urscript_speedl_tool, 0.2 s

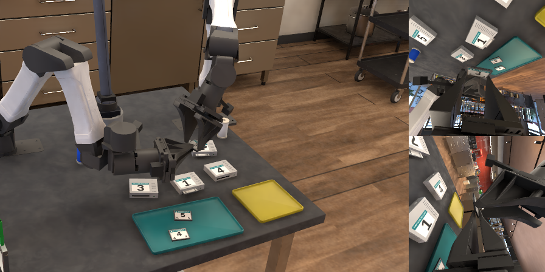R 43 736 1183, 96 -1 28, -1 -100 1, 8. L 56 724 1191, -40 82 -42, 72 0 -69, 42. Camera 857, 6 51 86, 99 -11 0

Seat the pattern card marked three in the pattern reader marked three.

speedl(in_tool([0.000, 0.000, 0.000, 0.00, 0.00, 0.00]), a=5) # right
rq_move(255) # right
speedl(in_tool([0.000, -0.001, -0.002, 0.00, 0.00, 0.00]), a=5) # left
rq_move(123) # left
